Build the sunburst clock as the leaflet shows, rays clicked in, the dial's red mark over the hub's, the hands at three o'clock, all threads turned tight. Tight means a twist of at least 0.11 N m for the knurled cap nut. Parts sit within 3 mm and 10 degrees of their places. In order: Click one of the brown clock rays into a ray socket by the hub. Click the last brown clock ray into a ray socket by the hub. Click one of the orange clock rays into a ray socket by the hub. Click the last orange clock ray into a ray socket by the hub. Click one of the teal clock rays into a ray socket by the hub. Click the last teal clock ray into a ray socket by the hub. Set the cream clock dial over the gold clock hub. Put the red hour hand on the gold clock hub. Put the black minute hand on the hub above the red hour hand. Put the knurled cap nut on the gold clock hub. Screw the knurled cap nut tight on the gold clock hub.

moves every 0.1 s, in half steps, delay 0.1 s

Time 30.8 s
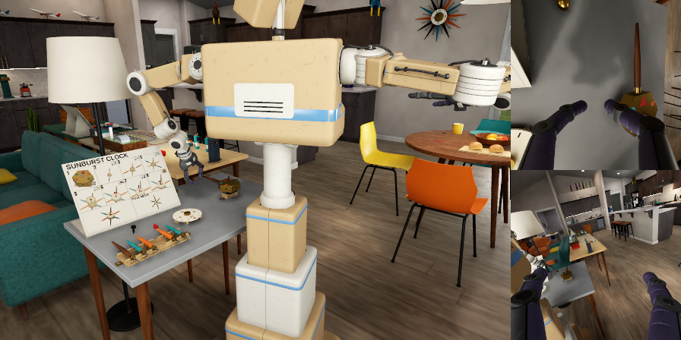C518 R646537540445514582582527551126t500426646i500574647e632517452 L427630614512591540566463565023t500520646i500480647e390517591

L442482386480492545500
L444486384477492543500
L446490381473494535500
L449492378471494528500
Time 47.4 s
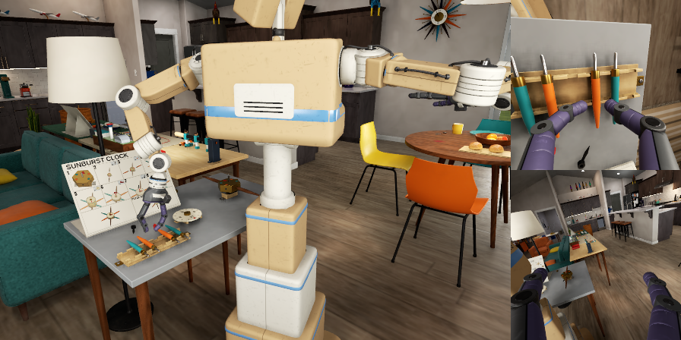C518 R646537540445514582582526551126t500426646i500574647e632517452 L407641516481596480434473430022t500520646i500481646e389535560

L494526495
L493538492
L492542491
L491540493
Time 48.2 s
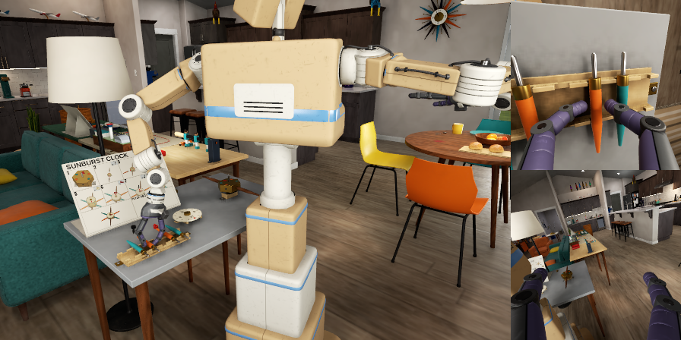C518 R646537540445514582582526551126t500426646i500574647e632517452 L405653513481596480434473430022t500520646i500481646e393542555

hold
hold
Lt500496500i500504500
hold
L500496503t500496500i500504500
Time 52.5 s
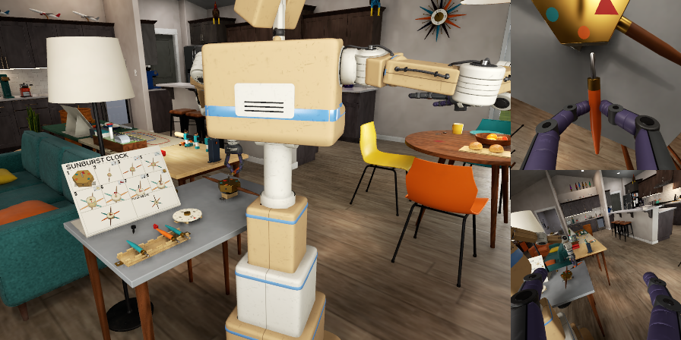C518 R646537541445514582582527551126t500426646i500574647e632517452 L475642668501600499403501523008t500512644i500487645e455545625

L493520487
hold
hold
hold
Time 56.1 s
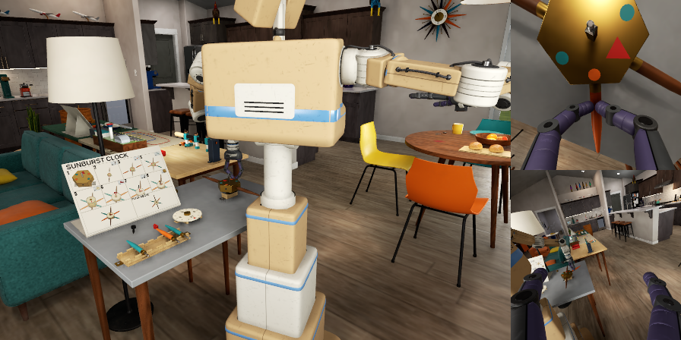C518 R646537539445514582582527551126t500426646i500574647e632517452 L472642655500600499403500523001t500507642i500490644e440551619

hold
Lt500474483i500543467
L500510510t500488494i500526485
Lt500506502i500501499
Lt500513504i500491502
Lt500515505i500489503
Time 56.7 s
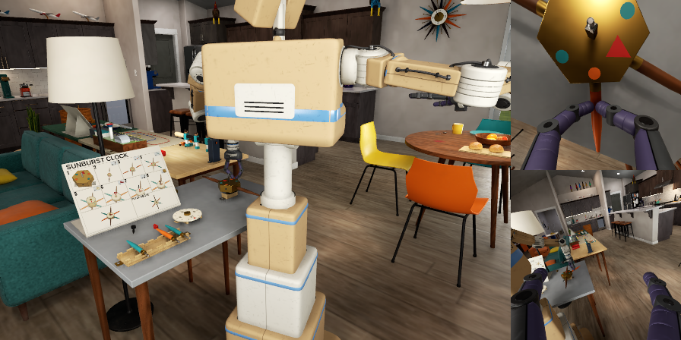C518 R646537540445514582582527551126t500426646i500574647e632517452 L472643656500600499403501523008t500512644i500488644e441551619

L499506502t500512504i500489503
L498488499t500504501i500494501
L497472495t500499500i500499500
L480456480501498498500t500497499i500502500e452484496
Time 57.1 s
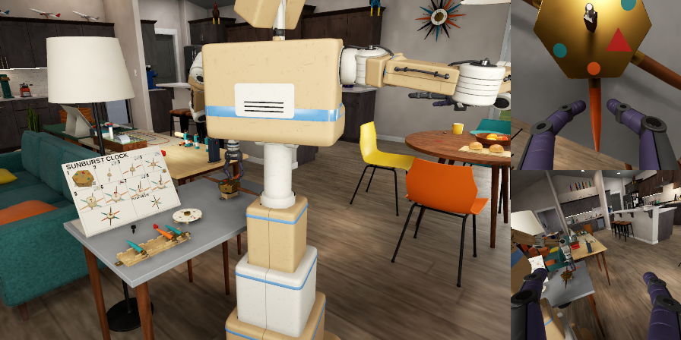C518 R646537540445514582582527551126t500426646i500574647e632517452 L471640656500600500403500523027t500522647i500479647e439550619

L459450462504492495500e417476486
L436454439507480491500e383472461
L420460421508470486500
L411468409510462485500
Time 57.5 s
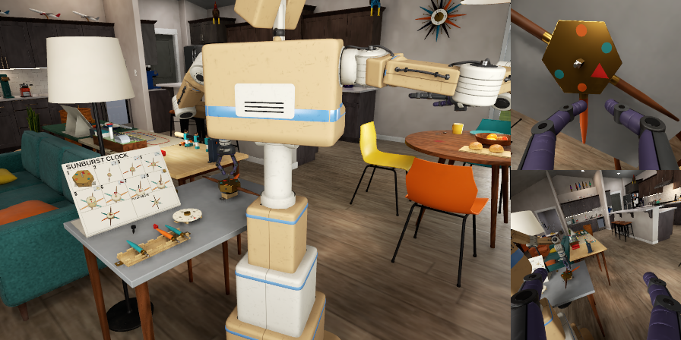C518 R646537541445514582582527551126t500426646i500574647e632517452 L460632644506600506401505509023t500520646i500481647e415544611

L413474411513456487500
L415478407515454491500
L419482408515456494500
L423484404514456496500
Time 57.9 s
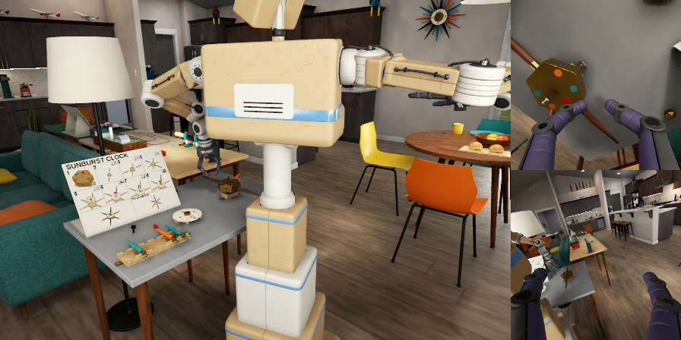C518 R646537540445514582582527551126t500426646i500574647e632517452 L441627625508598519403512478023t500520646i500481647e394525596

L428486400511456499500
L434492397508454503500
L441496395502454504500
L449500394493458505500
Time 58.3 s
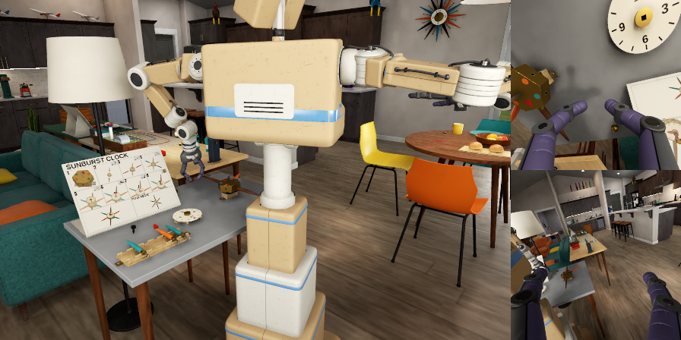C518 R646537540445514582582527551126t500426646i500574647e632517452 L427626602498597524416512447023t500520646i500481647e390512593

L456502391482464504500
L464508387468476498500
L473512389459488491500
L477516387456496478500
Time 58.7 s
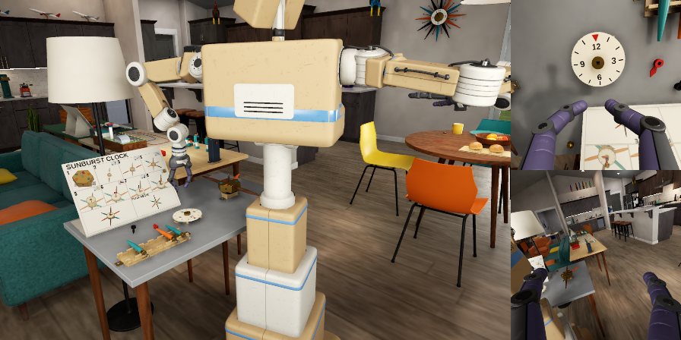C518 R646537540445514582582527551126t500426646i500574647e632517452 L418628575498600499428498431023t500520646i500481647e390511593

L481518388459498465500
L487520388468498457500
L489522384477498451500
L489524382486498453500
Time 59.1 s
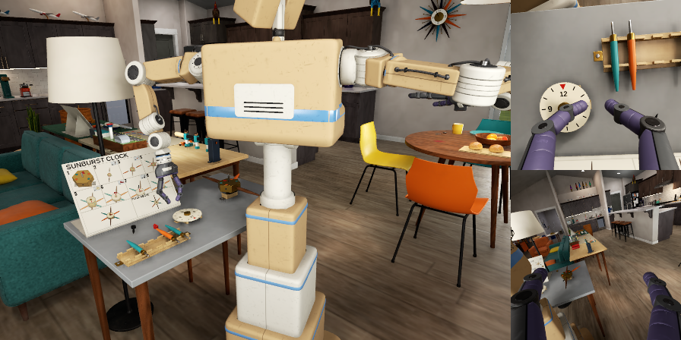C518 R646537540445514582582527551126t500426646i500574647e632517452 L416633549530593478429506430023t500520646i500481647e389515589

L490526383492498458500
L495524397497498472500
L498520412498498483500
L499518443
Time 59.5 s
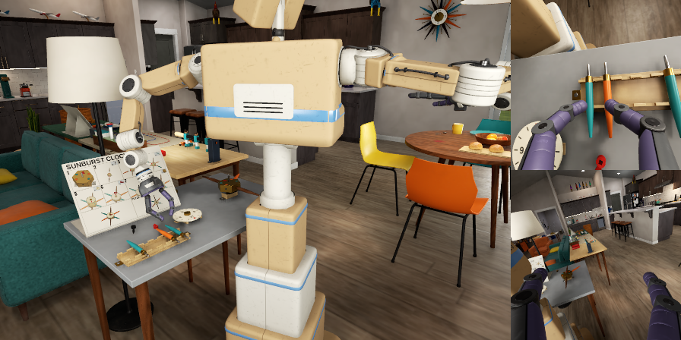C518 R646536540445514582582526551126t500426646i500574647e632517452 L415638528547585477433518428023t500520646i500481647e387528575

L502516471
L503508490
hold
L499498502
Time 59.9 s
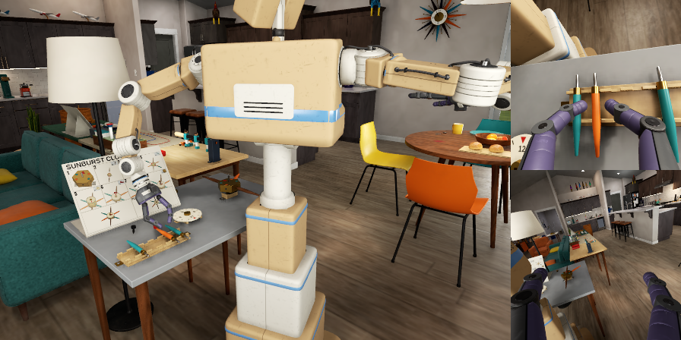C518 R646537540445514582582526551126t500426646i500574647e632517452 L416639525547585477432518428023t500520646i500481647e388531571

hold
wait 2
L502498504
L503500505
hold
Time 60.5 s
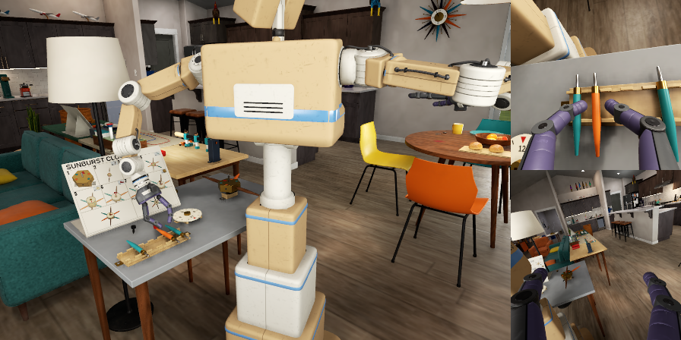C518 R646537540445514582582526551126t500426646i500574647e632517452 L416640526547585477432517428023t500520646i500481647e388531571

L500498503
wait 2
L500506503
L500514503
L503528505
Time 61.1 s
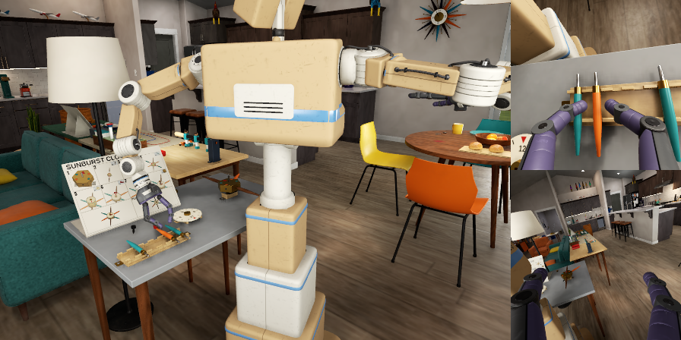C518 R646537540445514582582526551126t500426646i500574647e632517452 L416641526547585477432517428023t500520646i500481647e388532571

L505540507
L505544507
L505542507
L503530505
